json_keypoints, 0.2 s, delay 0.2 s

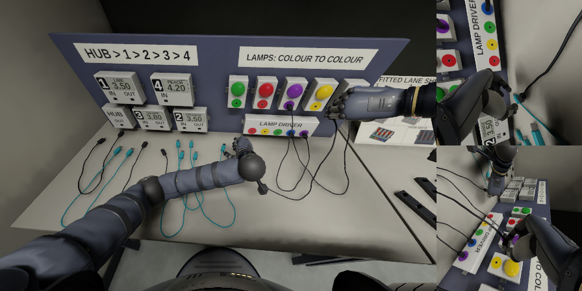R 481 -336 1069, 74 -6 -67, 7 100 0, 4, tips 15 32 124, 16 58 126, 7 45 63, -10 42 56, -22 42 51. L 509 -57 864, 50 55 -67, -74 67 0, 17, tips 15 -24 124, 15 -70 125, 6 -43 74, -10 -40 66, -21 -40 59. Base. Head 0 48. Camera 129 -1 1328, 67 0 -74, 0 -100 0
{"right": {"points": [392.2, -329.7, 1149.9, 480.0, -348.5, 1069.4, 481.8, -324.2, 1069.4], "thumb": [14.9, 32.4, 124.1], "index": [16.0, 58.2, 125.6], "middle": [6.7, 45.4, 62.7], "ring": [-10.5, 42.3, 55.9], "little": [-22.0, 41.8, 50.5]}, "left": {"points": [449.8, -123.6, 944.4, 495.5, -44.6, 864.3, 523.3, -69.6, 864.2], "thumb": [15.0, -24.0, 123.9], "index": [15.2, -69.7, 125.2], "middle": [5.9, -43.0, 74.3], "ring": [-9.9, -40.0, 65.9], "little": [-21.2, -39.6, 59.5]}, "base": [0.0, 0.0, 0.000], "head": [0.001, 0.838]}

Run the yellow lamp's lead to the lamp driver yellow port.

{"right": {"points": [392.2, -329.4, 1150.1, 480.2, -346.1, 1069.6, 481.6, -326.1, 1069.5], "thumb": [18.1, 50.4, 118.2], "index": [18.8, 40.8, 118.8], "middle": [6.7, 44.9, 62.9], "ring": [-10.7, 42.5, 55.7], "little": [-21.6, 41.8, 50.5]}, "left": {"points": [454.2, -109.7, 925.9, 503.4, -37.2, 842.4, 526.1, -59.7, 842.3], "thumb": [15.0, -28.0, 123.9], "index": [15.2, -65.7, 125.2], "middle": [5.7, -43.2, 74.6], "ring": [-9.9, -39.9, 65.8], "little": [-21.8, -39.7, 59.1]}, "base": [0.1, 0.0, 0.000]}
